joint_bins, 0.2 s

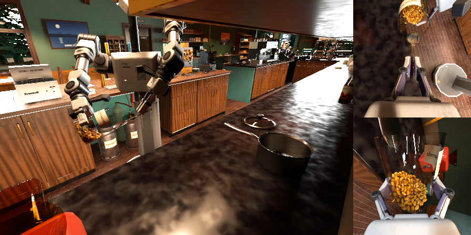R joints 117 -17 65 115 -24 -14, 818 26 175, 70 52 -50, 55 6 83, 88. L joints 131 7 77 46 -46 84, 718 183 219, 31 -56 -77, -87 -50 1, 7. Torso joints 735. Camera 1312 348 434, -92 -5 -39, -5 100 -2

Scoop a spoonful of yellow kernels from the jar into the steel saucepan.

128 128 128 128 128 128 207 122 121 120 132 128 133 0 128
